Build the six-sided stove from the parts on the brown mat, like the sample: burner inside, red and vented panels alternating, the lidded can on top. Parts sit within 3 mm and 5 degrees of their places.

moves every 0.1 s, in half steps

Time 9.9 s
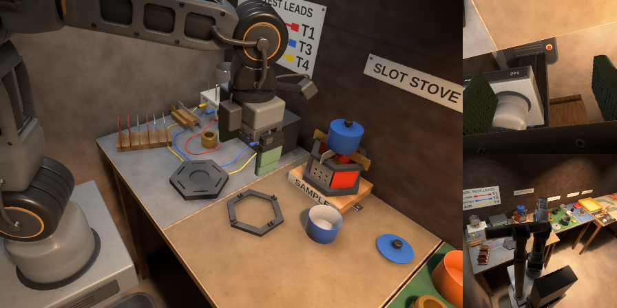C538 R509579353501600500556499417094e424523345

hold
R500494500
R500482500e500482500
R500464500e500464500
R500452500e500456500
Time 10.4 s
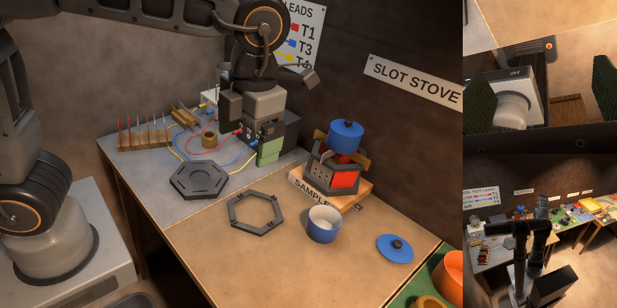C538 R508573353501600500556499417094e424519345

R500450500e500458500
R500454500e500460500
R500460500e500460500
R500466500e500460500
R500478500e502464501
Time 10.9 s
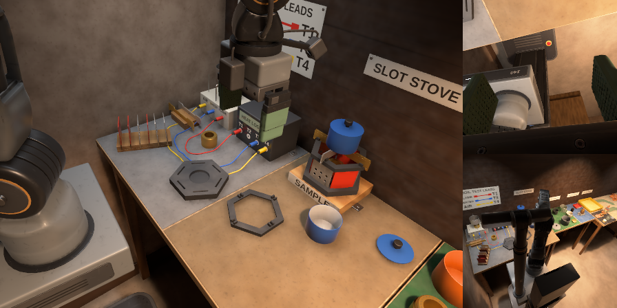C538 R508562353501600500556499417094e424508345

hold
hold
hold
hold
hold
R500500500 B501500498
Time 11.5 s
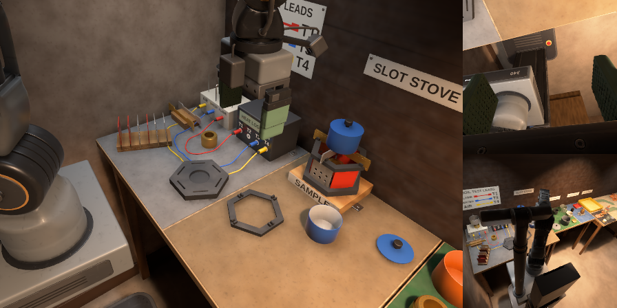C538 R508562353501600500556499417094e424506345

B502500491
B505500480
B508500468
R503500499 B511500458
B513499449
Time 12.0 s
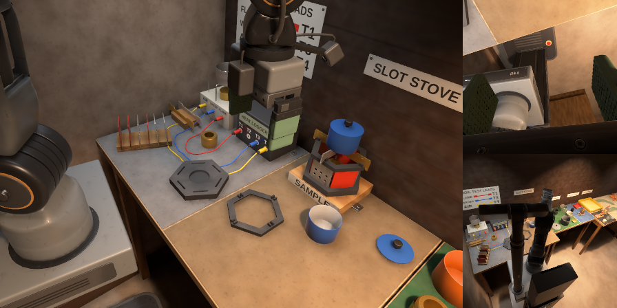C538 R512562345501600500548499412094e428506345

B516499441
R501500498 B518499434
B519499430
B520499424
B520498422
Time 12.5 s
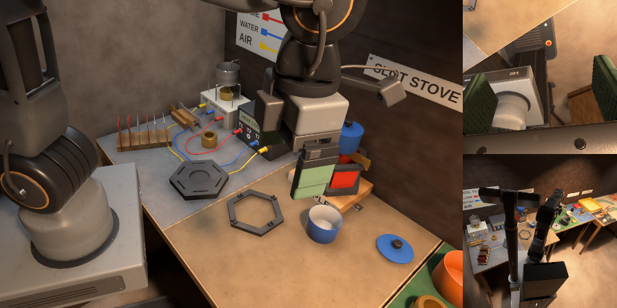C538 R520562322501600500525499403094e438506343

B521498420
B521498422
B520498425
B519498428
B518499434
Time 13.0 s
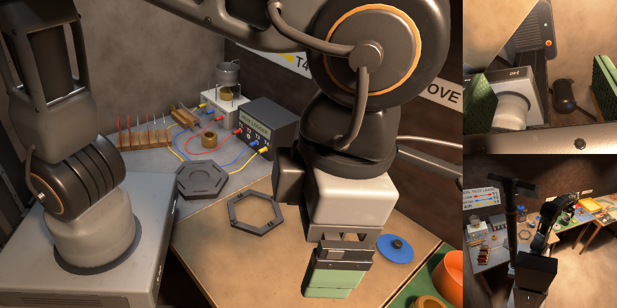C538 R521562293501600499496499400094e448506337

B516499440
B514499449
B512499456
B509499466
B506499477
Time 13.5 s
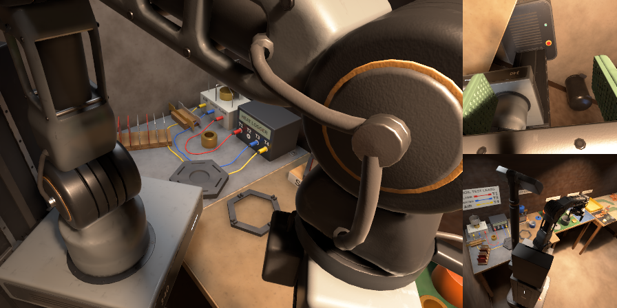C538 R517562275500600499477499403094e454506332

R499500502 B503499489
R501500503
hold
hold
hold
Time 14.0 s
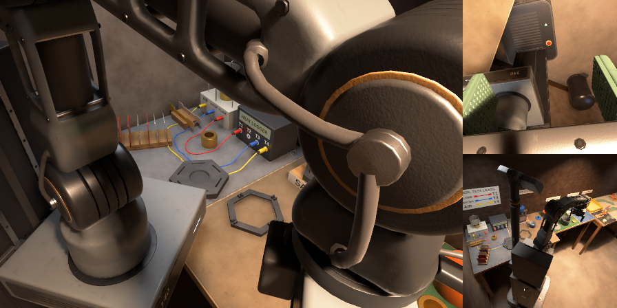C538 R517562274501600499475499403094e455506332

R496496520500494500500 B500500500
R492496544500488500500
R487506577500480500500
R484520600500474500500
R481530613500470500500
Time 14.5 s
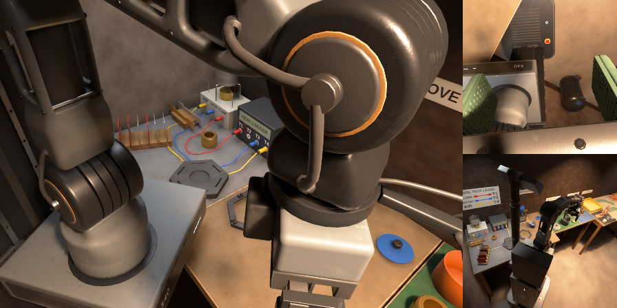C538 R514563289501600499489499401094e446505339

R479536617502470501500
R479540617502470501500
R479542617502468501500
R479542617502468501500
R480542615502470501500
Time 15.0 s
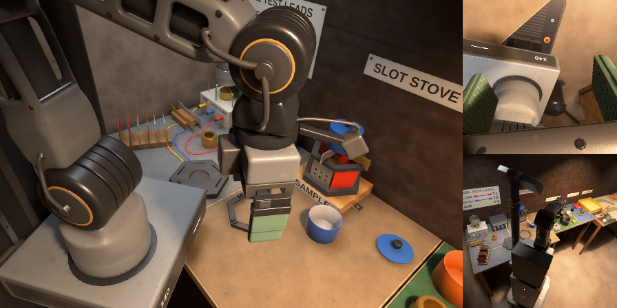C538 R509574321500600499519499402094e429508343

R480544615500470500500
R480546615502468501500
R481546613502468501500
R483546614502470501500
R481548618502470501500
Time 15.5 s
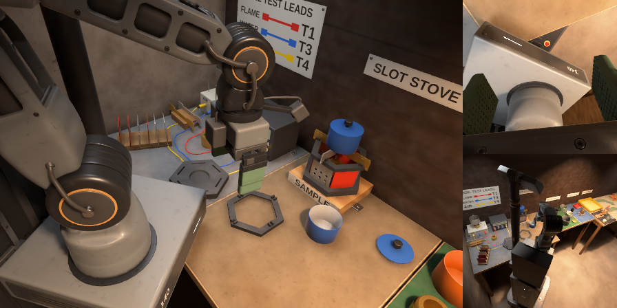C538 R504587353500600499546499411094e427509331

R482548616503470499500
R482550616503468499500
R481548613502470501500
R483548614502470501500
R482550616502470501500
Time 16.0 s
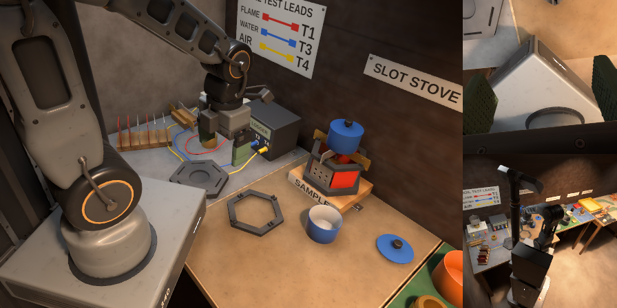C538 R498600384500600499569499428094e446505335

R482552616502470501500
R482552616502470501500
R483552614502470501500
R482554616502470501500
R484556617502470501500
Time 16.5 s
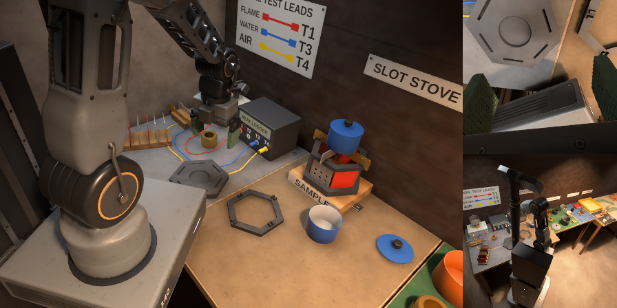C538 R493614415500600499587499450094e461509359

R483556612502470501500
R483560614502470501500
R484560610502470501500
R484562606502472501500
R484560595502476501500
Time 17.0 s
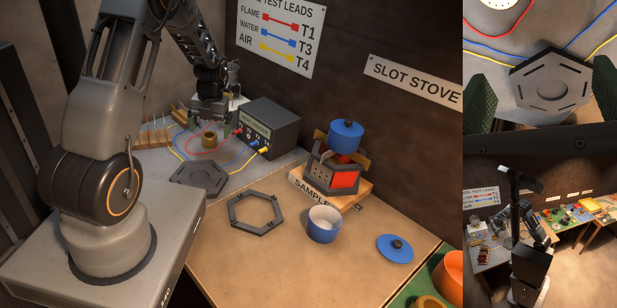C538 R488630445500600499597500476094e466524386

R489550569503482499500
R496538542503488499500
R499522519
hold
R500502500502500501500
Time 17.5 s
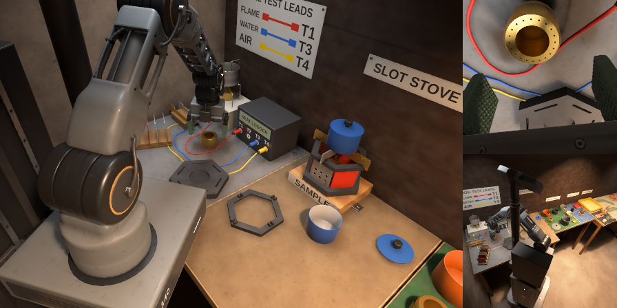C538 R486638455500600499599500485094e466533394

hold
hold
R502512516500500500478
R502524531
R503538534
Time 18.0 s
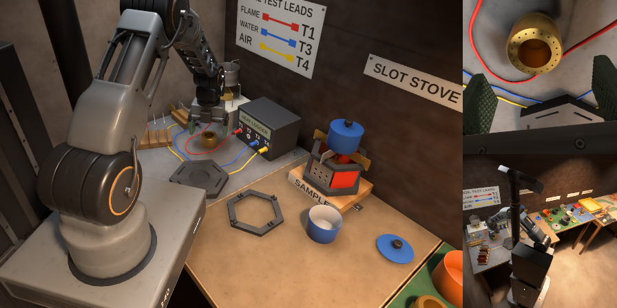C538 R487641458500600500599500485094e467536397

R503544525
R503540514
R502530505
R500516500
hold
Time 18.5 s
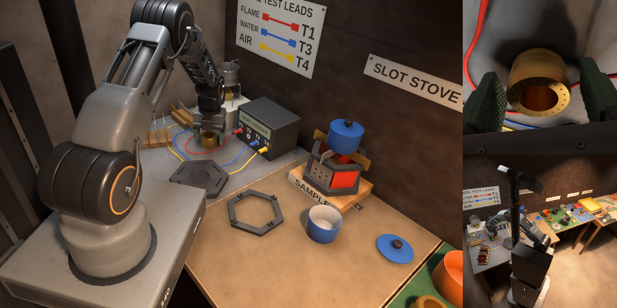C538 R487650462500600500599500485072e468543402

hold
R500500500500502500468
hold
R500500500500500500500
hold
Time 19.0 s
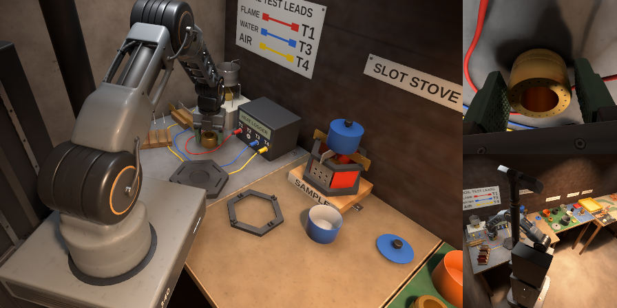C538 R487650462500600500599500485059e468543402

hold
hold
hold
hold
R501482498
R499462491
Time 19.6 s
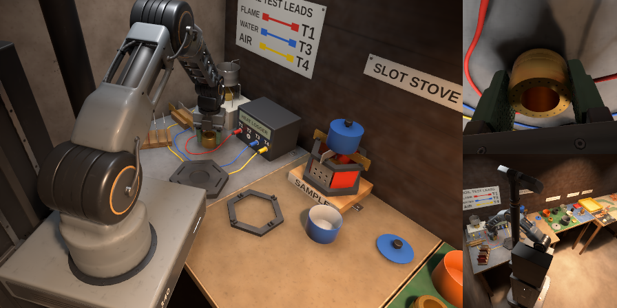C538 R487649462500600500599500485052e468542401

R496452464500496500500
R493454434500492500500
R492466410500490500500
R489478396500488500500
R488490389500488500500
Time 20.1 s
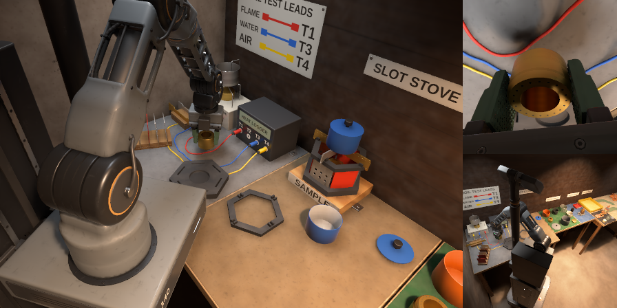C538 R485639443500600501600500492052e466527389

R488496389500488500500
R489504398497488501500
R491510407497490501500
R494514432500492500500
R496516457
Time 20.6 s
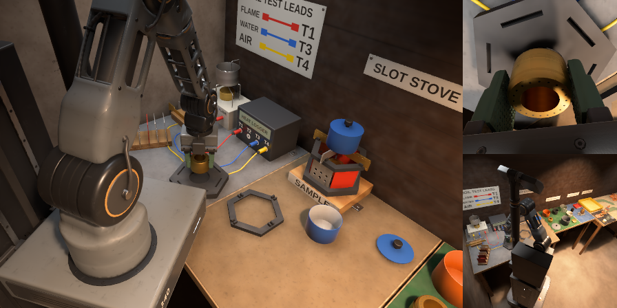C538 R483640418500600501600500502052e465518377

R497510481
hold
R500500500
hold
hold
R501502503
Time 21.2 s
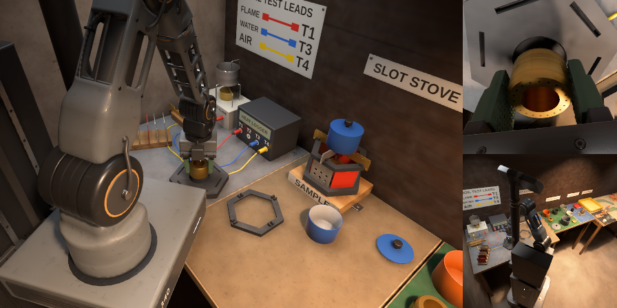C538 R483642416500600501600500502052e466518377

R500504504
R501508503
R500510500
R500512500
R500510500
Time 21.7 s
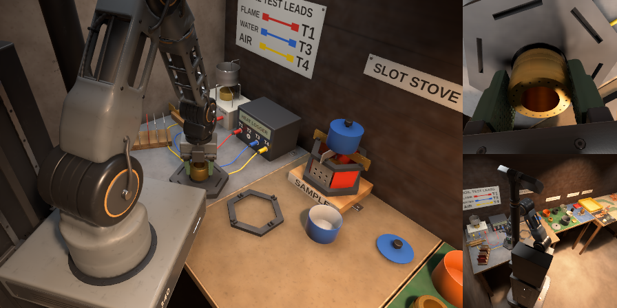C538 R483644416500600501600500502052e467520379

R500510500
R501510498
R501510498
R500510500
R500508500
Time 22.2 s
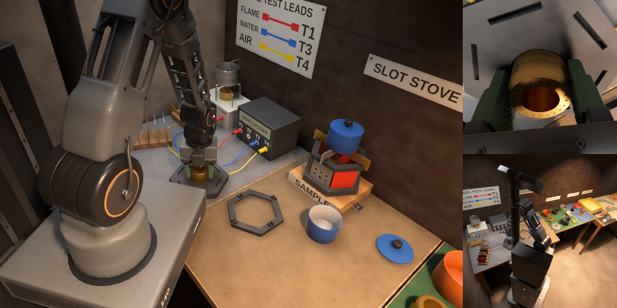C538 R483647416500600501600500502052e467521381

R500500500
hold
hold
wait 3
R500500500500500500516
hold
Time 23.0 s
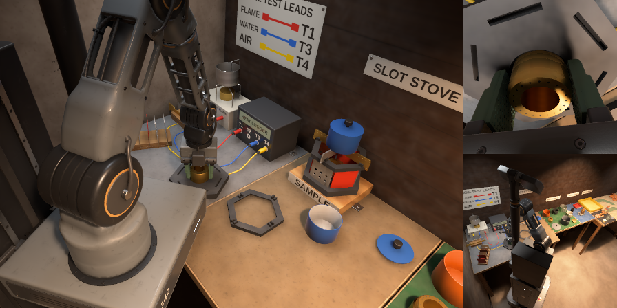C538 R483647416500600501600500502052e467521381

hold
hold
hold
R499484502
R500460506
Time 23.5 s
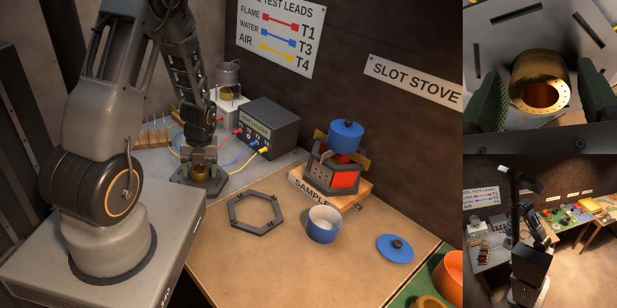C538 R483645417500600501600500502068e467521381

R494438530500496500500
R488428564500492500460
R478434595498490499460
R463450608498488499460
R446464610500486500500
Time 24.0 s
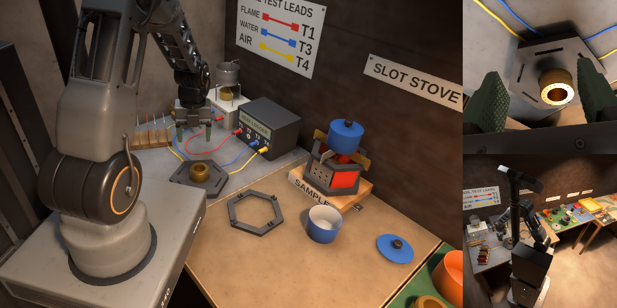C538 R476628438501600500599499511065e460518379

R432476606502486501500
R419486594502486501460
R409496583500486500466
R418504561500490500500
R441512538501492503500
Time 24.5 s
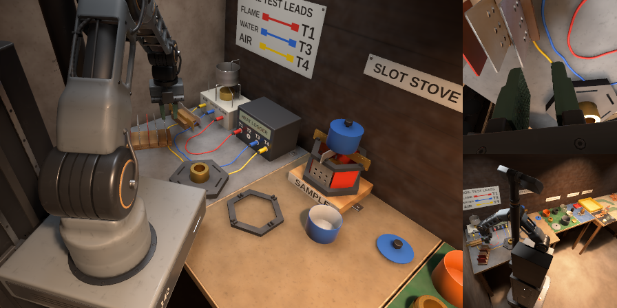C538 R454626460501600499597499523020e451526391

R466512518
hold
R498502499
R503500499500500500500
hold
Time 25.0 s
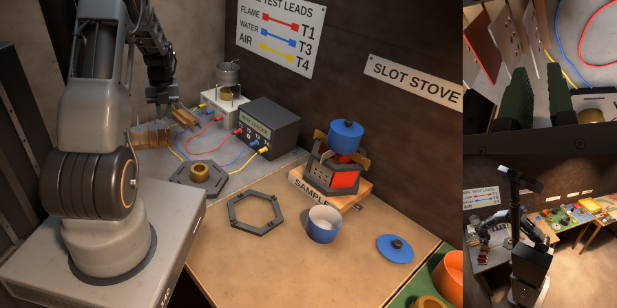C538 R452627461500600500597500524018e450528393

R500500500
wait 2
R500502500
R500514506
R498526510
R498534510501498498500
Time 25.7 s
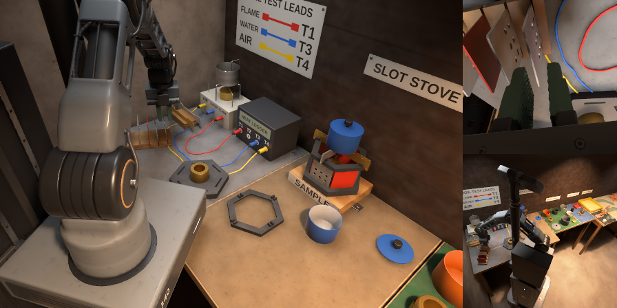C538 R452630462500600500597500524018e450530395

R500536506
R499532502
R500524500
R501514498
hold
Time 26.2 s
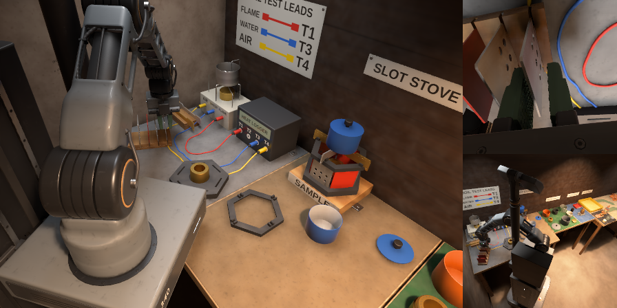C538 R451638463501600500597499525018e449533398

hold
R500498500502500501482
hold
hold
hold
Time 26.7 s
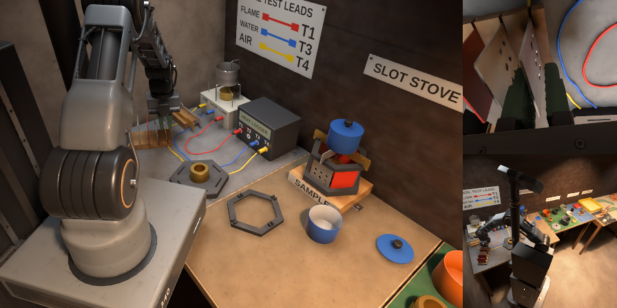C538 R451638463500600501597499525009e450533398

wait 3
R500500500
hold
hold
R500476500
R502454496500502500500
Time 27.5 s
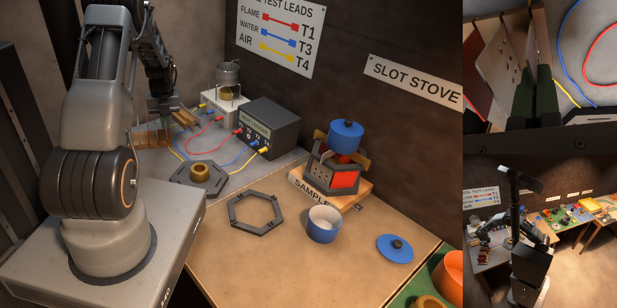C538 R451636463500600501597500525001e450532397

R515440480500508500500
R533442457498514499500
R554446434500522500500
R566456415500528500500
R572466404499530502500
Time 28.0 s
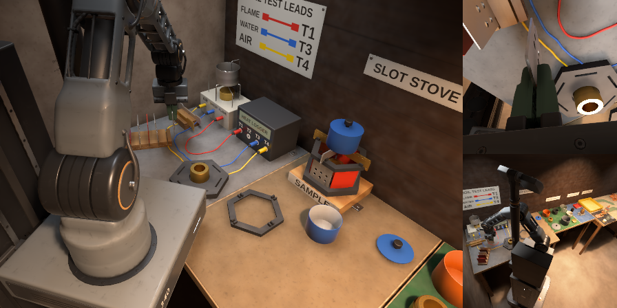C538 R462621450500600501600500509001e454520383

R576476402497532501500
R576486402498532499500
R576494402498532499500
R578506400498534499500
R576522402498532499500
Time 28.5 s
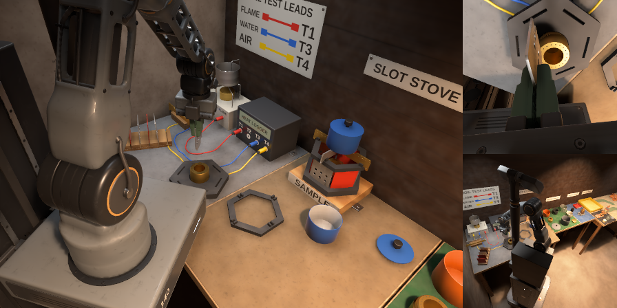C538 R483618423500600500598501478001e459511365

R566544415498528499500
R553560431498522499500
R534562456498514499500
R515552480500506500500
R504530495
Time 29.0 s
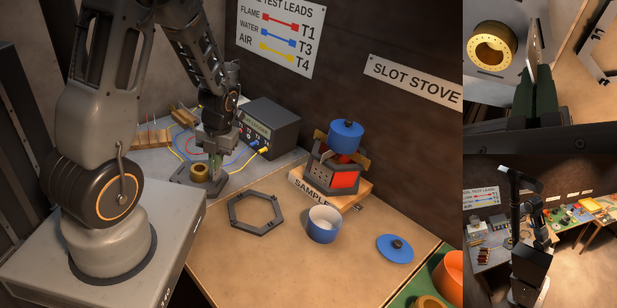C538 R495632407499600500592501462001e468513366

R501510498
hold
hold
hold
R503502499501500498500
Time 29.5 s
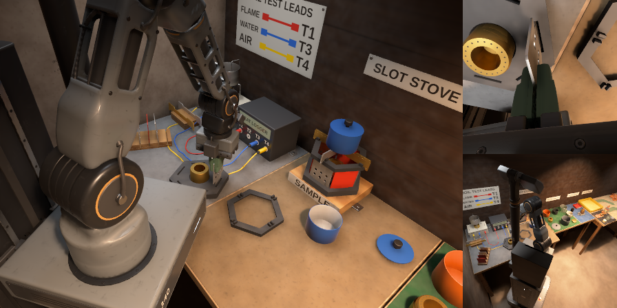C538 R495633407499600500592500462001e468514367

R503506499
R501510498
R500510500
R500510500
R500510500
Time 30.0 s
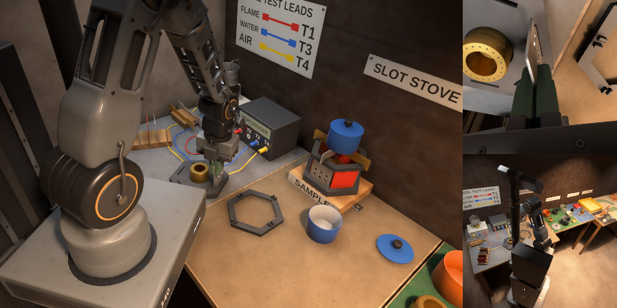C538 R495636407500600500592500462001e469515369

R500512500
R500512500
R500510500
R500508500
hold
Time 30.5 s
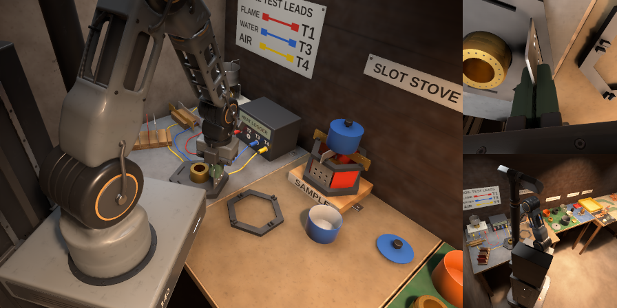C538 R495638407500600500592500462001e471516371

hold
R500502500500500500513
hold
hold
hold
hold
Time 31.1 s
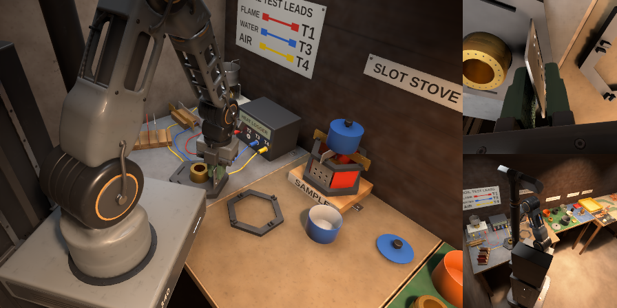C538 R495639407500600501592500462014e471516371

hold
R501492498
R500472500
R500448500
R500430500
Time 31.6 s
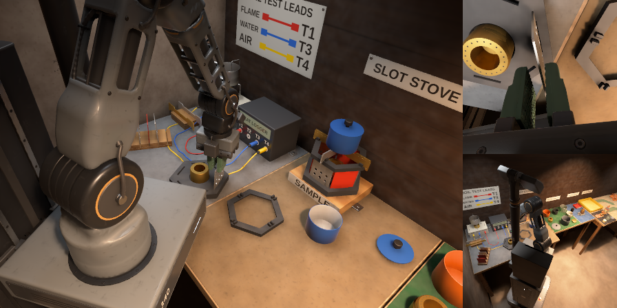C538 R495631407500600501592500462014e468513366

R500434500
R500464500
R500490500497500501500
hold
hold
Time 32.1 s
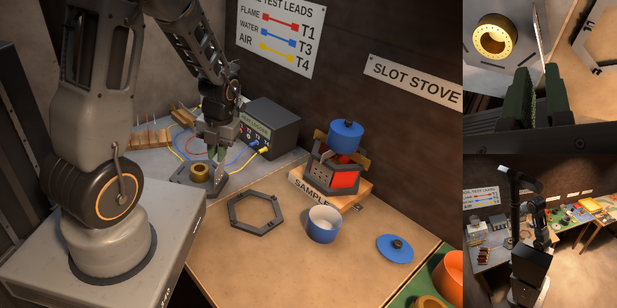C538 R495624407500600500592500462014e464510361

hold
B500500502
B500500509
B499500521
B498500535
R497500501 B498500547
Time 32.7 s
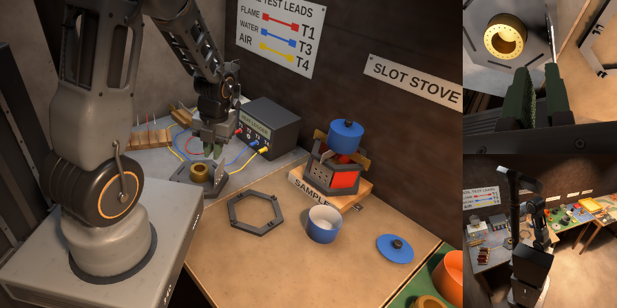C538 R491624410500600500594500467014e462510362

B498500557
B498500564
B497500570
B497500573
B497500577
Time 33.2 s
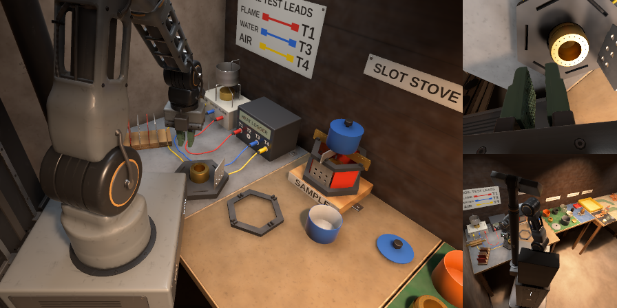C538 R471624423500600500600500491014e455510369

B497500576
R500500500 B497500574
B497500572
B497500565
B498500556
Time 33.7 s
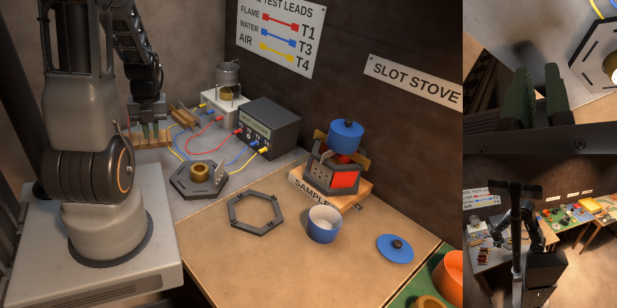C538 R446624430500600500598500518014e445510374

B498500546
B498500536
B499500524
B500500512
R504500500
